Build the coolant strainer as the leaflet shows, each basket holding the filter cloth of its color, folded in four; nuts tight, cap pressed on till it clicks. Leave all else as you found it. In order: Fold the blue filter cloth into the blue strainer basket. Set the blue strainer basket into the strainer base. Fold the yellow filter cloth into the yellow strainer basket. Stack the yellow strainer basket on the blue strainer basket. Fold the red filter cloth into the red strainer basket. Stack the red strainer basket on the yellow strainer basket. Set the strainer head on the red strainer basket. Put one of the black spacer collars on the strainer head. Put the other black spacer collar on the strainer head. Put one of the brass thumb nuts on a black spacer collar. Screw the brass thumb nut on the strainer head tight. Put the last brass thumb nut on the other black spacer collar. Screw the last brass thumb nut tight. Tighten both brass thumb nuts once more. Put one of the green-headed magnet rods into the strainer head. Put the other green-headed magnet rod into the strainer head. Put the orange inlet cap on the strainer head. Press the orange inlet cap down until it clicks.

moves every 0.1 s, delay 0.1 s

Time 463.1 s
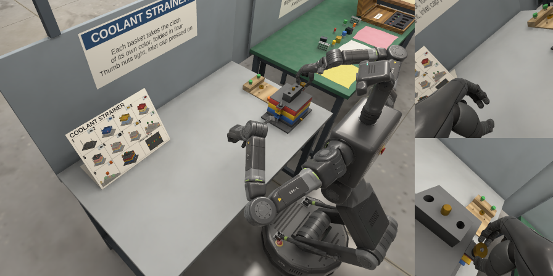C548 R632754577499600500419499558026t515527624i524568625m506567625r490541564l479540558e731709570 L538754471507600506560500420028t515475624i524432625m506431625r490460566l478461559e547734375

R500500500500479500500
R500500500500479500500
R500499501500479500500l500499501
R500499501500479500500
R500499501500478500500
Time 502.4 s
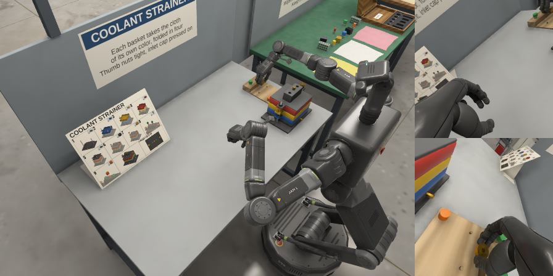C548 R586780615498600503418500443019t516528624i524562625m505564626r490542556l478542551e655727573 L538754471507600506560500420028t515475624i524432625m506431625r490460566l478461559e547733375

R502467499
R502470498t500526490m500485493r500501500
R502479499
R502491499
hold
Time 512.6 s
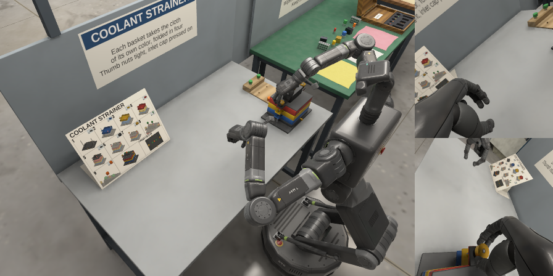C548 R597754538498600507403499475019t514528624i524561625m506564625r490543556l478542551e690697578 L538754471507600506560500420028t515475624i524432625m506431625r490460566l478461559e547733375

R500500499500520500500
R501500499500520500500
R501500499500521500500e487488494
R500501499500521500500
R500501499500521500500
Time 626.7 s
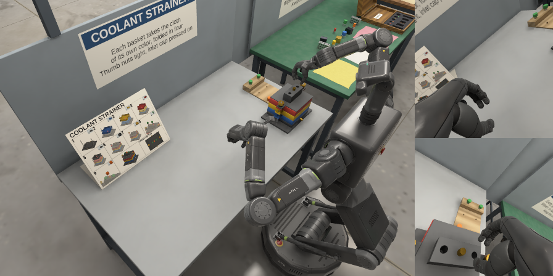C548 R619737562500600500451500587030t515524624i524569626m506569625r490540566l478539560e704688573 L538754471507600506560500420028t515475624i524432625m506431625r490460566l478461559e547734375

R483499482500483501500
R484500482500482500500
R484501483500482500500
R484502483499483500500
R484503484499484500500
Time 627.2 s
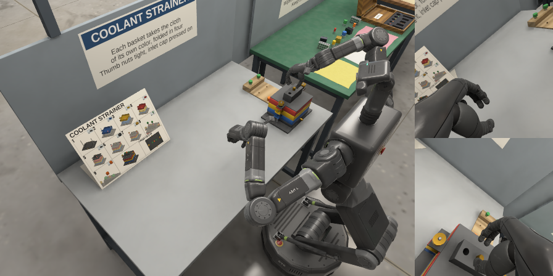C548 R610737553500600501427500568030t515524624i524569626m506569625r490540566l478539560e699687573 L538754471507600506560500420028t515475624i524432625m506431625r490460566l478461559e547733375

R485503484500484500500
R487504485500485501500e490501500
R488505486500485501500e492501500
R489506489500486500500
R490506490500486500500
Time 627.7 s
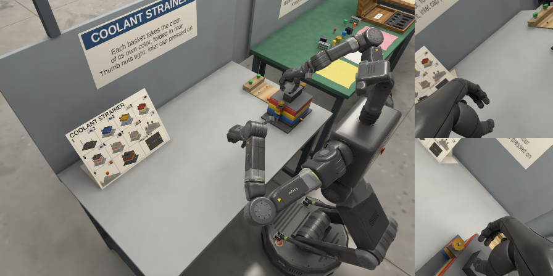C548 R602739545500600500411500546030t515524624i524569626m506569625r490540566l478539560e693688574 L538754471507600506560500420028t515475624i524432625m506431625r490460566l478461559e547734375

R492506491500488501500
R493507492499488501500
R495511493500489500500
R496515495500489500500
R497520495500490500500
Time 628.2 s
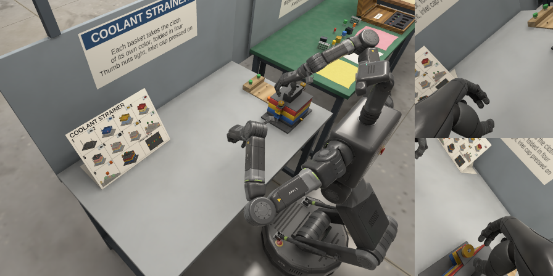C548 R598743541500600500404500526030t515524624i524569626m506569625r490540566l478539560e690691575 L538754471507600506560500420028t515475624i524432625m506431625r490460566l478461559e546734375

R498521496499491500500
R499515498
R500506500500498501500
R501500500
hold
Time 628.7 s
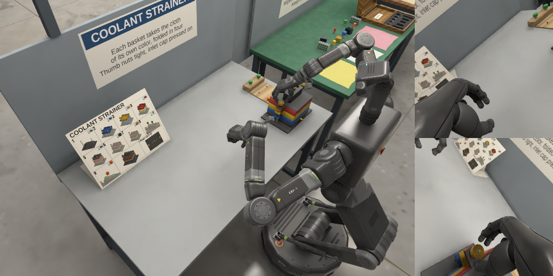C548 R596751539500600500401500515030t515524624i524569626m506569625r490540566l478539560e688696577 L538754471507600506560500420028t515475624i524432625m506431625r490460566l478461559e546734375

R501499500500500500500
R501501500
R501505501
R501508501t500501500i500499500m500499500e499500500
R501509501
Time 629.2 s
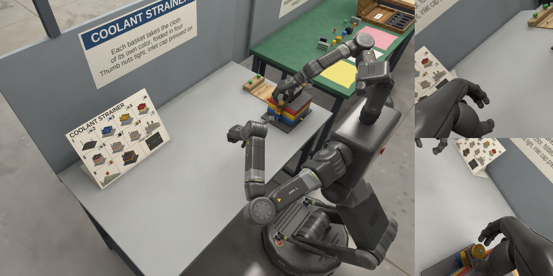C548 R596752539500600500401500514030t515524624i524569626m506569625r490540566l478539560e688696577 L538754471507600506560500420028t515475624i524432625m506431625r490460566l478461559e547734375

R501507500t500503500i500498500
R501506500t501510498i499494499m500495499r500500499l501500498
R501503500t500504499i500497499m500498499r501500500l501500500
Rt501500500i500501500m500499500r500500501
R500501500t500499500r500500501l500500501
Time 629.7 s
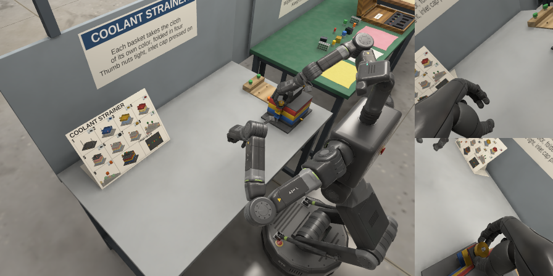C548 R597755539500600500401500514024t515527624i524566625m506566625r490540565l479539559e688697577 L538754471507600506560500420028t515475624i524432625m506431625r490460566l478461559e547734375

hold
Rm500501500
Rt501500500i500497500m500498500
Ri500495500m500495500
Ri500495500
Ri500494500m500498500
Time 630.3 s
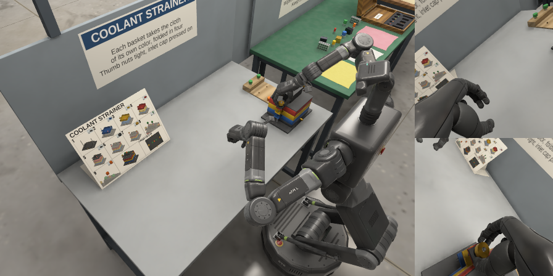C548 R596756539500600500401500514025t515525624i524566626m506565625r490540566l479539560e688697577 L538754471507600506560500420028t515475624i524432625m506431625r490460566l478461559e547734375

Rt501513497i499495498m500496498r500500499l500500499
Rt502525492i498490496m500490495r500500497l501500497
Rt504535487i497485494m499485493
Rt504533487r500500497
Ri498483494r500500497l501500497
hold
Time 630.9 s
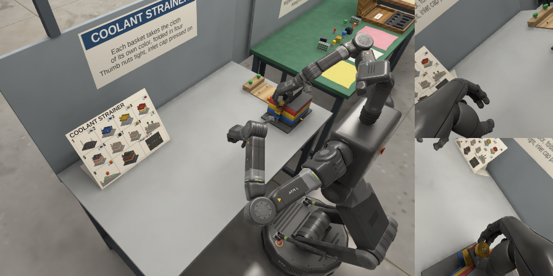C548 R597756539500600500401500514020t514528624i523564625m506563625r490540563l479539557e688697577 L538754471507600506560500420028t515475624i524432625m506431625r490460566l478461559e547734375

Rr500500497
Rr500500497l500500498
hold
hold
R500499500500505500500r500501498l500501498
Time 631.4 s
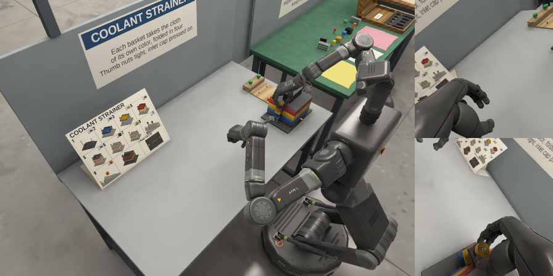C548 R597756539500600500401500514020t514528624i524564625m505563625r490540559l479539553e688697577 L538754471507600506560500420028t515475624i524432625m506431625r490460566l478461559e547734375

R500499500500511500500
R500499500500514500500
R500499501500513500500t507532487m500485493r499501499l500501499
R501498501500509500500
hold
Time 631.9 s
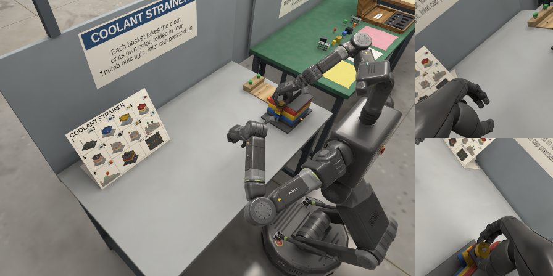C548 R596756539500600500405500531019t511528624i524562625m506563625r490541557l479540551e685696577 L538754471507600506560500420028t515475624i524432625m506431625r490460566l478461559e547734375

Rt510532487r500502499l500501500
hold
hold
R501499501500506500500
R501499501500511500500t512532487m499484493
R500499500500514500500
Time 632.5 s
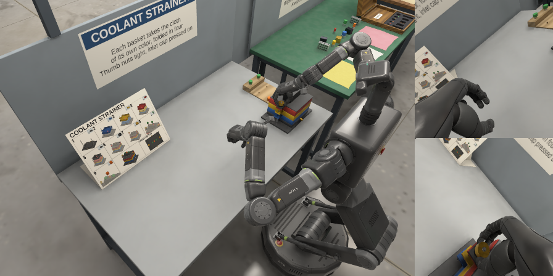C548 R597756539500600500407500537020t511528624i525562625m507564625r490543556l478541551e684695577 L538754471507600506560500420028t515475624i524432625m506431625r490460566l478461559e547734375

R500499501500514500500
R501499501500510500500e492492496
R501499501t515533486
hold
Rm498482491
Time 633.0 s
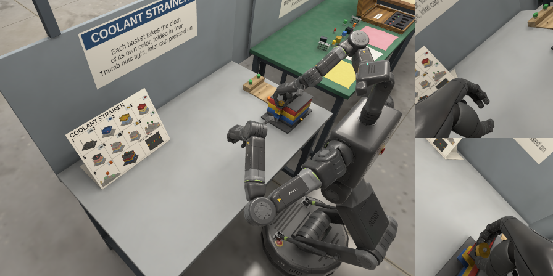C548 R596756539500600500413500550019t516529624i525561625m507565625r490543556l478541551e680692575 L538754471507600506560500420028t515475624i524432625m506431625r490460566l478461559e547733375

Rt507531487
R502499502500504500500
R502499503500509500500
R502499503500513500500
R502499503500515500500
R502499503500512500500
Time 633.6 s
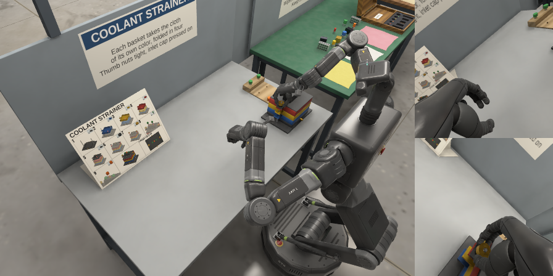C548 R596756538500600500418500557018t517529624i524560625m505565625r490543556l478541551e678692574 L538754471507600506560500420028t515475624i524432625m506431625r490460566l478461559e547734375

R503499504500507500500
R503499504
hold
Rt507531487i497487495
R503499504500503499500
R503499504500507499500
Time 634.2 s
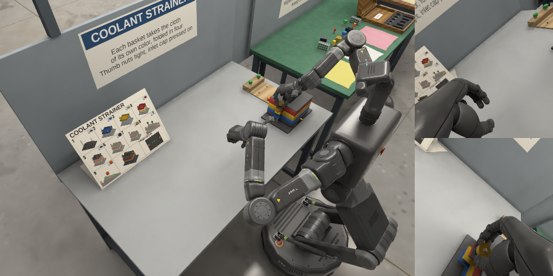C548 R596756538499600500424500565018t516529624i524560625m505565625r490543556l478541551e675691573 L538754471507600506560500420028t515475624i524432625m506431625r490460566l478461559e546734375

R503499504500512500500
R503499504501515500500
R503499504500515500500
R504499504500511499500
hold
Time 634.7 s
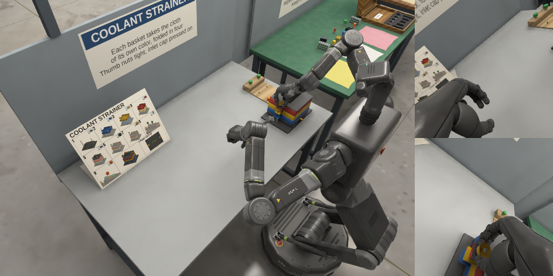C548 R596756538499600500436500577018t514529624i524559625m506566625r490543556l478541551e671690572 L538754471507600506560500420028t515475624i524432625m506431625r490460566l478461559e546734375

hold
R504499505500507500500e495494495
R504499505500513500500
R504499504501516499500
R504499504501515499500
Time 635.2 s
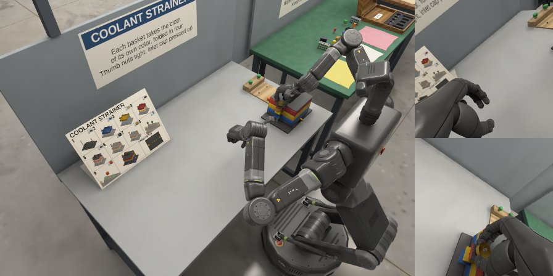C548 R596756539499600499443500582019t514529624i525560625m505565625r490543556l478541551e669688570 L538754471507600506560500420028t515475624i524432625m506431625r490460566l478461559e546734375

R504499504500511499500
hold
hold
Rt510524492i497490496m501485494
Rt503508498i498497499m500495498
Rt500499500i500501500m500501500
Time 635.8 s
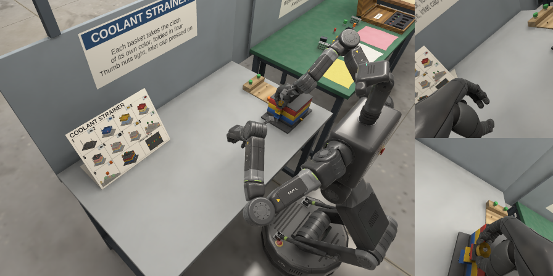C548 R596756539499600500454500589019t512529624i526560625m505565625r490543556l478541551e665687569 L538754471507600506560500420028t515475624i524432625m506431625r490460566l478461559e546734375

R504499504t500499500
Rt500499500i500502500m499502500
Rt500500499i499501499m499503500
R502500500500500500500t500498499i499503499m500504500
Rm500502500
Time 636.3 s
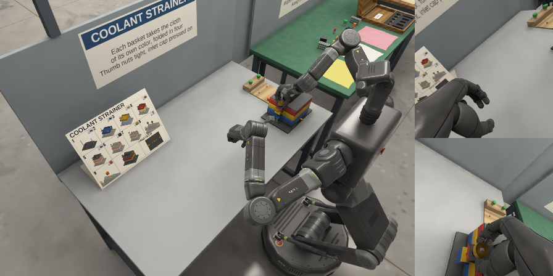C548 R597756540500600500455500589026t512525624i526564625m504568625r490543556l478541551e665687569 L538754471507600506560500420028t515475624i524432625m506431625r490460566l478461559e546734375

Ri500502500
Rt501499500i500503500m501499500r500499502l500499501
R501499500t502500501i499503501m501500500r500497504l500499503
R501496500t502501501r500498506
R501493500t502501501m501500500r500499504l501499506
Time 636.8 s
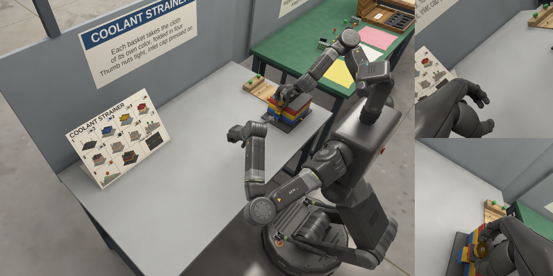C548 R597756540500600500455500589030t513523624i525568625m505569625r490541559l478540553e665687569 L538754471507600506560500420028t515475624i524432625m506431625r490460566l478461559e547733375

R501487500r500500502l501499504
R501483501m501500500r500500502l500500503
R501487501t501500500i499500500r500500502l500500502
Rr500500502
R502499500r500500502
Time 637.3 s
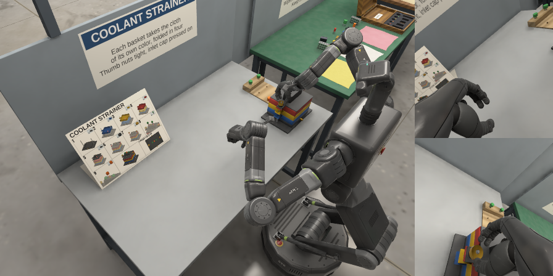C548 R597750540500600500455500589030t515524624i524569625m506569625r490540563l478540558e667685568 L538754471507600506560500420028t515475624i524432625m506431625r490460566l478461559e547733375

Rr500500502l501500501
Rr500500502
hold
hold
R502499501
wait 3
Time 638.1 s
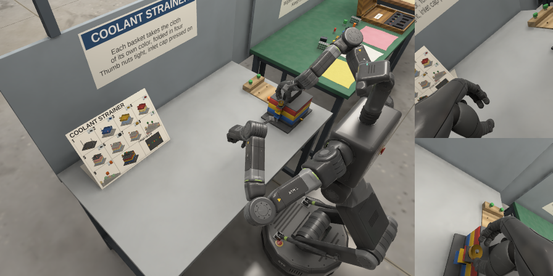C548 R597750540500600500455500589030t515524624i523569625m506569625r490540566l479540559e667685568 L538754471507600506560500420028t515475624i524432625m506431625r490460566l478461559e547733375

R496491504500499500500
R490483509500497500500
R486481513500496500500
R486485514500496500500
R485491517500496501500e502500500
R485496519500496501500
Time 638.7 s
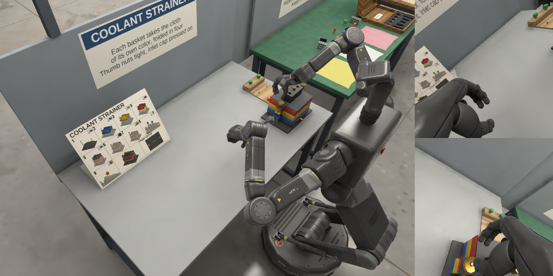C548 R592744544500600500451500587030t515524624i523569625m506569625r490540566l479540559e668684568 L538754471507600506560500420028t515475624i524432625m506431625r490460566l478461559e547733375

R485499524500496500500
R485500528500496500500
R484501532500496501500
R485501536500495501500
R485501539500495500500e502509505
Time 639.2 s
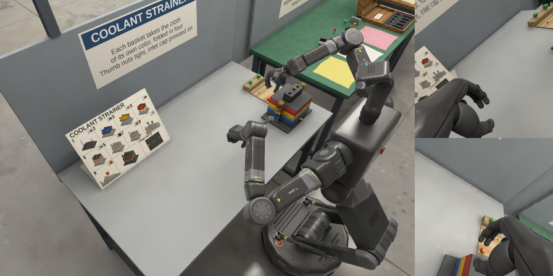C548 R584744556500600500445500583030t515524624i523569625m506569625r490540566l479540559e669688570 L538754471507600506560500420028t515475624i524432625m506431625r490460566l478461559e547734375

R486501541501495500500
R486501540501495501500
R488502539500495501500
R489504540500496501500
R490507540500496501500
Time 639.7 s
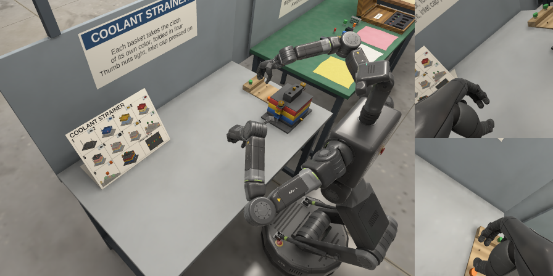C548 R576745576500600500438500578030t515524624i523569625m506569625r490540566l479540559e670693573 L538754471507600506560500420028t515475624i524432625m506431625r490460566l478461559e547734375

R491511541501497501500e495512503
R493514540501497501500e494513503
R494516538500497500500e494513502
R495518536500497500500
R496518532500497501500
